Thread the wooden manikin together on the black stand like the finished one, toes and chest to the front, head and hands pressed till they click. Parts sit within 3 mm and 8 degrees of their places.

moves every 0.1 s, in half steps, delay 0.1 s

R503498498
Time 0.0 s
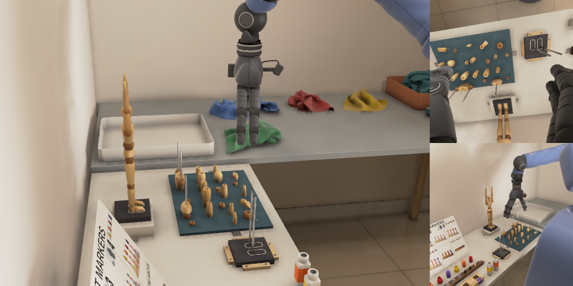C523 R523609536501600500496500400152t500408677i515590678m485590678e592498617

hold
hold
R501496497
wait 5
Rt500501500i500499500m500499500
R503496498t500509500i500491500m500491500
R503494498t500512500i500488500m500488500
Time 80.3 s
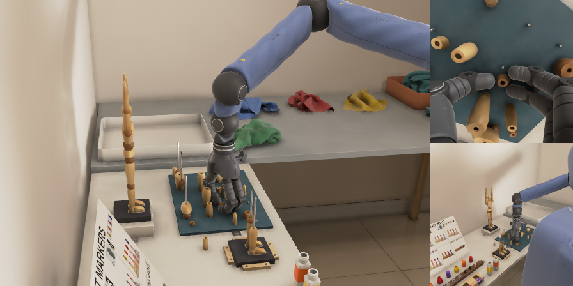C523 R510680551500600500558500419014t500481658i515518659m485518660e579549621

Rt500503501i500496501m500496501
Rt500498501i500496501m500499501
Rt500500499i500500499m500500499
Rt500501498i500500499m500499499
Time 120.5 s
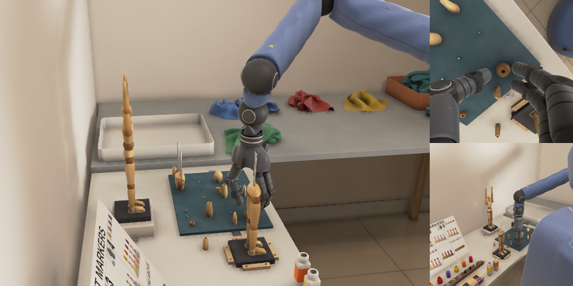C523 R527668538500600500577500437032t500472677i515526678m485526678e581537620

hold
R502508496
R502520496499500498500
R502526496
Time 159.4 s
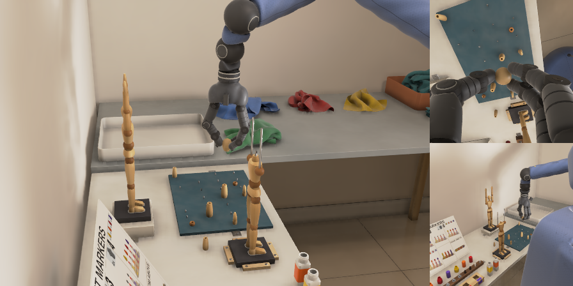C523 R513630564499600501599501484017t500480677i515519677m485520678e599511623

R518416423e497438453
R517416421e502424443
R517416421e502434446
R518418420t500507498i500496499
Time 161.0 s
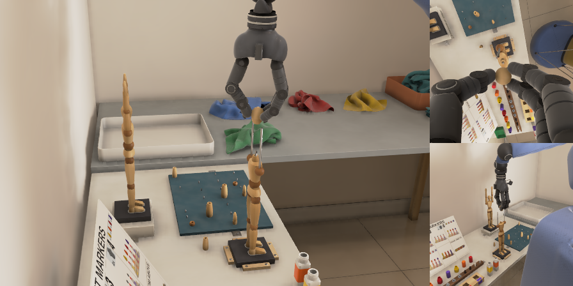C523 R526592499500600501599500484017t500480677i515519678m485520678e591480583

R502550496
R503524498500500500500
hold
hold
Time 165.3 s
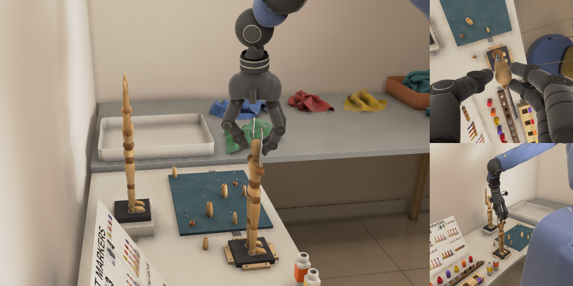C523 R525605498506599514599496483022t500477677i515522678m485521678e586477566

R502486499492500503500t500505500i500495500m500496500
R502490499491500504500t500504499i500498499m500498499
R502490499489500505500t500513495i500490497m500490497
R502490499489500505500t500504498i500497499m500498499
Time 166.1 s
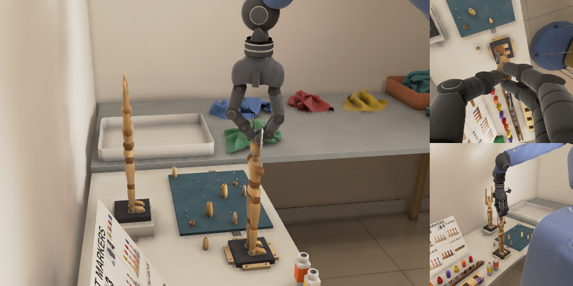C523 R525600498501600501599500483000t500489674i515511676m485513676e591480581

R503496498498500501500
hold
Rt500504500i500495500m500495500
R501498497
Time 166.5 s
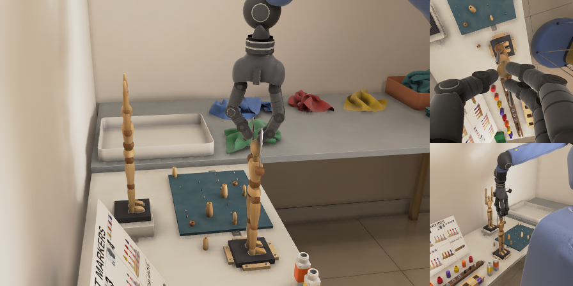C523 R525600498500600500599500483009t500484676i515515678m485515678e591480582

Rt500505500i500495500m500495500
Rt500504500i500495500m500495500
R501502497t500504500i500495500m500496500
R501508497t500507497i500494498m500495498
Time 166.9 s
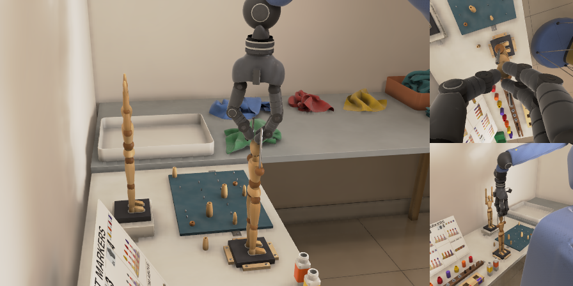C523 R525600498500600500599500483000t500489676i515509678m485509678e591481582

R502512499t500517492i500487494m500487494
R502516499t500514493i500489495m500489495
R502522499t500510496i500493497m500493497
R502526499t500506498i500496499m500496499e490510500
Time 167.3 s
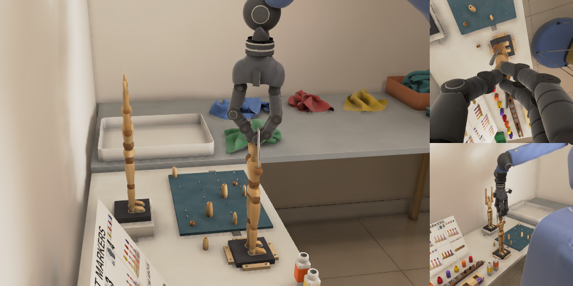C523 R525601498500600499599500483000t500491676i515507677m485507677e590481582

R502532499t500503499i500498500m500498500
R502538499
R500540500
R501540502
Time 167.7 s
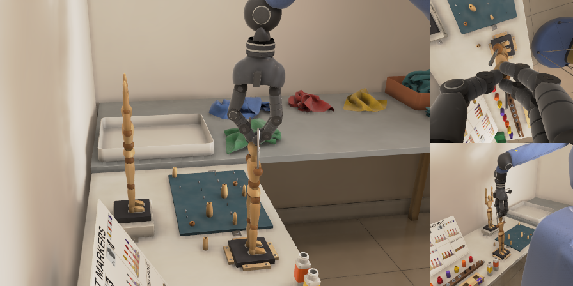C523 R525601498499600499599501483000t500490676i515506677m485506676e590481582

hold
hold
R503528501
R503514501
R503502501
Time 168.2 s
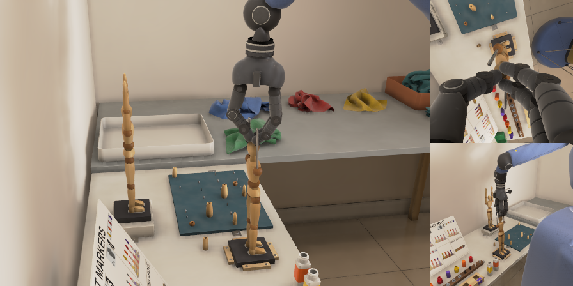C523 R525601498500600499599500483000t500490676i515506677m485506677e590481582

R504486499
R504464499t500504499i500498499
R505442497i500497499m500497499e524472496
R505444497t500504499i500497499m500497499e524472493
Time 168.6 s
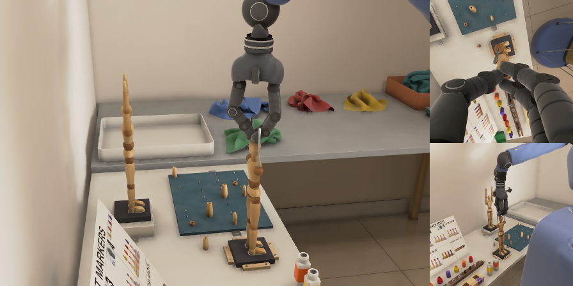C523 R525596499500600499599500483000t500492676i515506677m485506678e594478582

R503456498t500504498i500496498m500496498
R501476497t500505498m500496498
Rt500506497i500495498m500495498
Rt500506497i500495498m500495498
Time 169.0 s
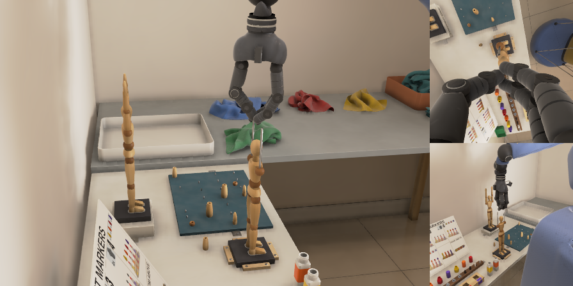C523 R525588498500600500599500483000t500493675i515506677m485506677e596475581

Rt500505498i500496499m500496499
Rt500500501i500499500m500499500
Rt500500501
Rt500501500i500499500m500499500
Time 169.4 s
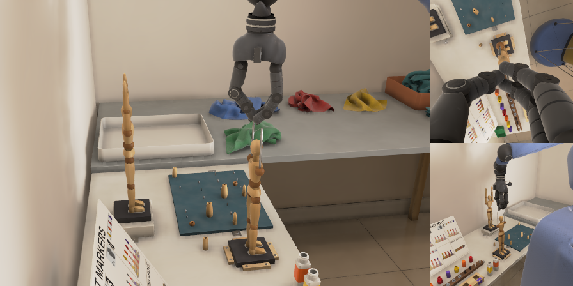C523 R525589498500600500599500483000t500492676i515506678m485506678e596475580

R502498496t500501500i500499500m500499500
hold
Rm500499500
Ri500499500
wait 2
Rt500498501i500502501m500502501
Rt500484505i500518505m500514504
Rt500453509i500548508m500542508
Rt500431503i500561504m500561505
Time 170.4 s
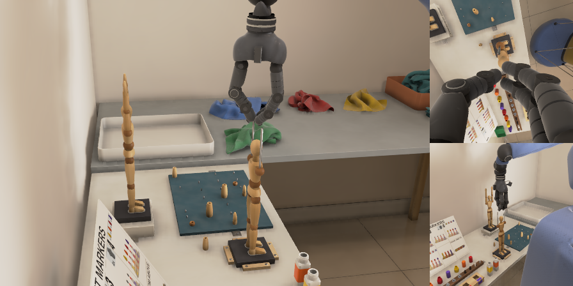C523 R525589498500600500599500483023t500476682i515523684m485520683e596475580

Rt500440498i500555498m500563498
R503498498t500461493i500535495m500542494
Rt500479493i500527493m500526493
Ri500517495m500515495
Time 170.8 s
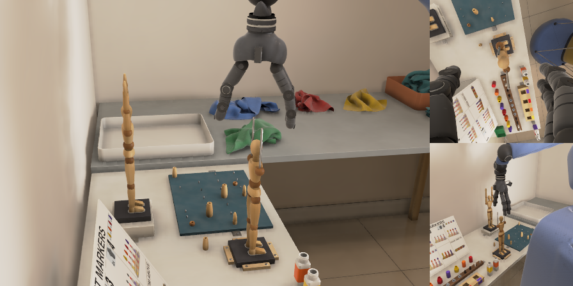C523 R526589498500600500599500483144t500414679i515580682m485581681e597475581

Rt500493497i500511496
R500494500t500504499i500497498m500497498
R494486509t500511499i500490499m500490499
R487482521500498500500t500512500i500489500m500489500
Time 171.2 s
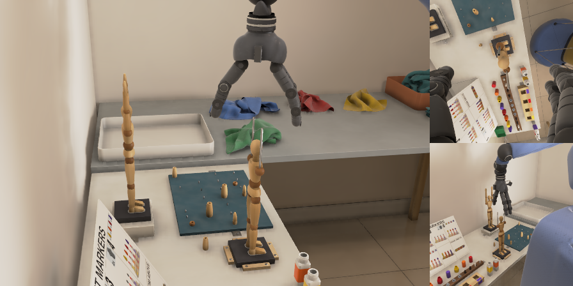C523 R525587499500600500599500483146t500415677i515583679m485583679e597474581

R481492530t500511499i500489499m500489499
R478504535500498500500t500508500i500489500m500489500
R477514537t500506500i500489500m500489500
R479518536501498502500t500505500i500488500m500488500
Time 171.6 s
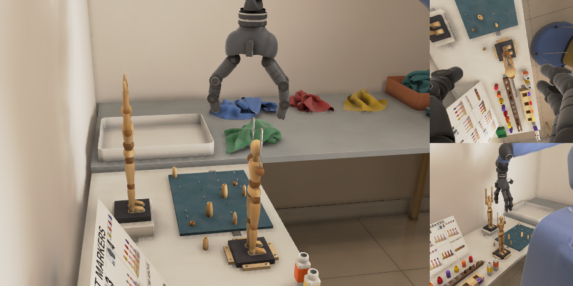C523 R520588507501600499599499485121t500427677i515570678m485570678e598476584

R479520533501498502500t500506500i500488500m500488500
R481522532501498502500t500507500i500489500m500488500
R480526531t500508500i500488500m500488500e490514510
R481528530500498500500t500508500i500488500m500488500
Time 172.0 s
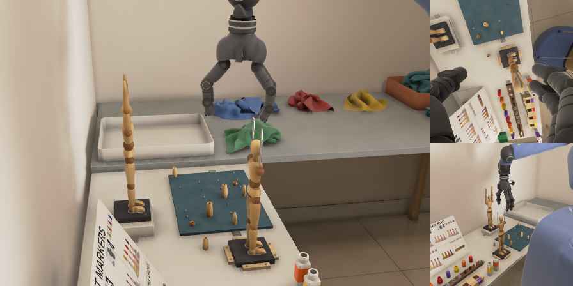C523 R515594515500600499599500486099t500434677i515556678m485556678e596479587

R481530530500496500500t500509500i500488497m500488496
R483532528t500509499i500488490m500488490
R485532527t500510499i500488485m500488484
R485534527t500509500i500488485m500488486
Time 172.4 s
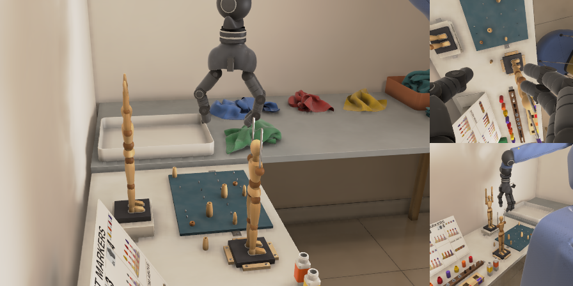C523 R511601522500600499599499488072t500445676i515539669m485539669e594483590

R484534526501498502500t500512493i500489490m500489491
R484534523t500512489i500490496m500489497
R486538522t500512485i500490499m500489499e485520506
R487538521500498500500t500512488i500495500m500495500
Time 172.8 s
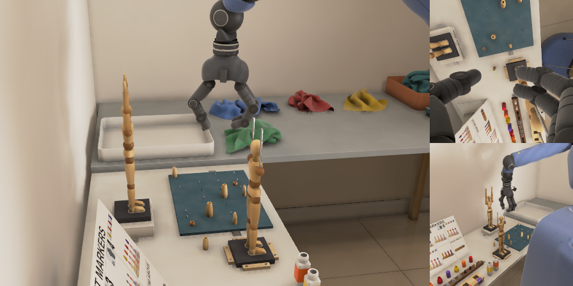C523 R508609528500600499599500489044t500460666i515527660m485526660e591487593

R489538520t500510493i500495500m500495500
R489538520501498502500t500508497i500496500m500497500
R490540517t500506499
R488540515t500505500
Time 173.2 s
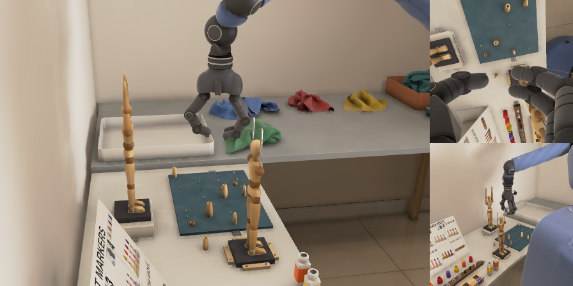C523 R505618532500600500600500491028t500471658i515522660m485521660e588492595

R491542516i500501500
R493544514t500505499i500497499m500497499
R492544513500498500500t500502500i500499500m500499500
R492544510t500503499i500497499m500498499e478546517
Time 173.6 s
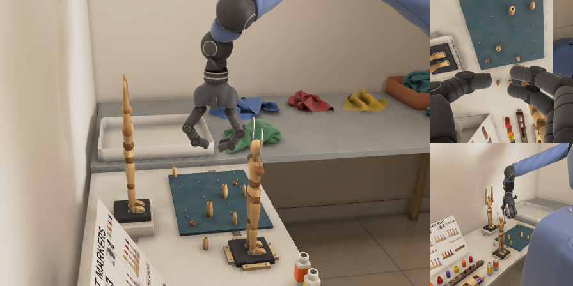C523 R503628536500600500600500491021t500476658i515520660m485519660e585498597

R494542509t500508496i500494497m500494497e478556525
R496546508t500502500i500501500m500501500
R497546507i500502501
R498546504
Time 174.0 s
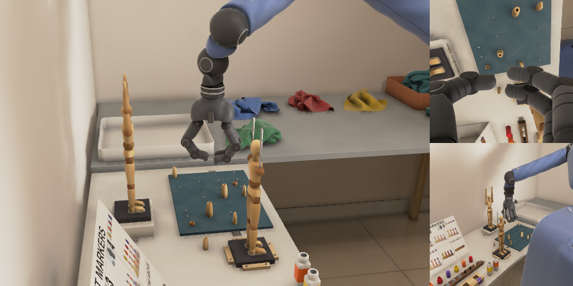C523 R501639538501600499600499492017t500479657i515519659m485518659e581507600

R498544501
R498546501
R498546501
R500548500
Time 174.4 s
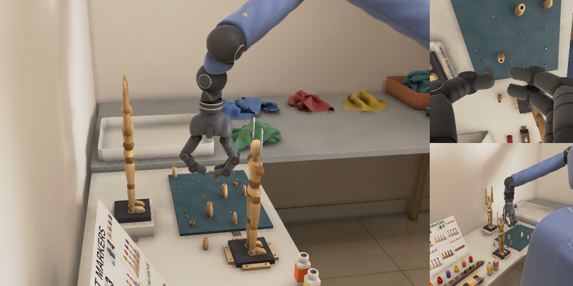C523 R501649539501600500600499492019t500478658i515520660m485520660e577514601

R502546499
R501546497e482550512
R501546497e484558518
R502546499e485550513
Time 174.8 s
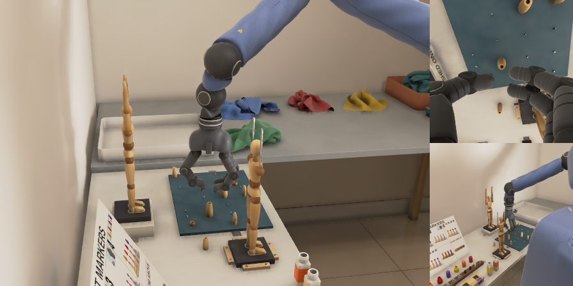C523 R501660539500600500600500492019t500478658i515520660m485520660e574523603

R503542498
R502530496
R502514496
hold
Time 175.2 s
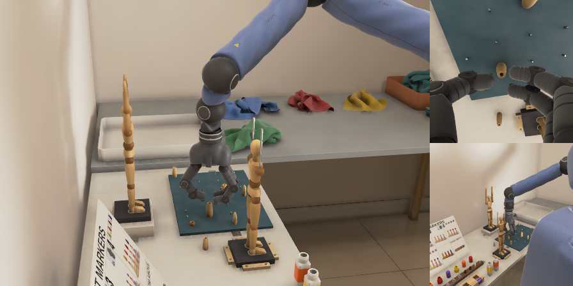C523 R501667539501600500600499492019t500478658i515520660m485520660e572528604

hold
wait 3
R500496500
hold
hold
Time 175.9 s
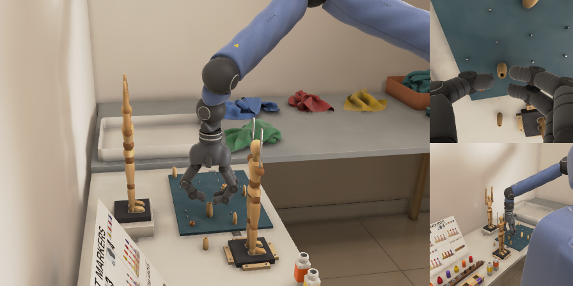C523 R501667539500600500600500492019t500478658i515520660m485520660e572528604

hold
R499514498501498502500
R498530501
R500542500
R502544499
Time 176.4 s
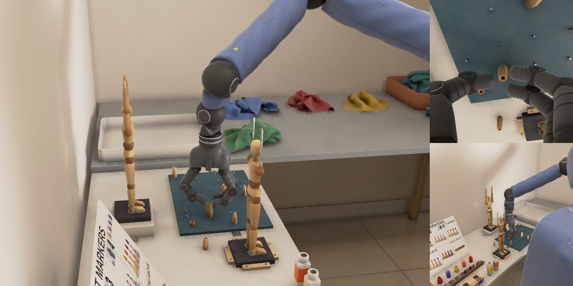C523 R500672540500600500600500492019t500478658i515520660m485520660e570532604

R502534499
R502520499
R501508497
hold
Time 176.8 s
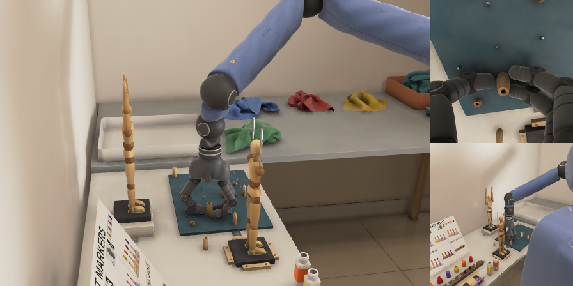C523 R500679540500600500600500492019t500478658i515520660m485520660e569536604

hold
Rt500504500i500496500m500496500
Rt500505500i500495500
Rm500495500
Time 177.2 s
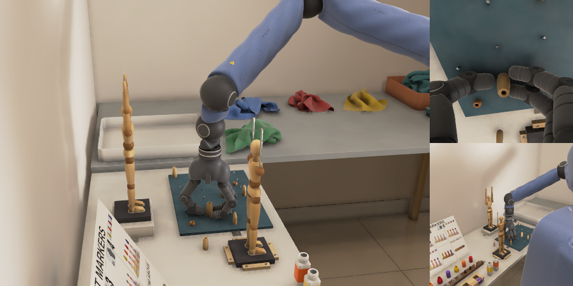C523 R500679539500600500600500493014t500481658i515517660m485518660e569536604

Rt500504500i500495500m500495500
Ri500495500
Rt500498500i500499500m500501500
Rt500500499m500499499
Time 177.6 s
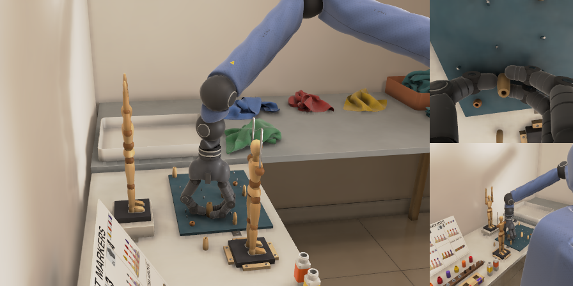C523 R500679539500600500600500493009t500483659i515514660m485515660e569536604

Rt500502499i500499499m500498499
Rt500502499i500500499m500499499
Ri500499499m500498499
Rt500502499
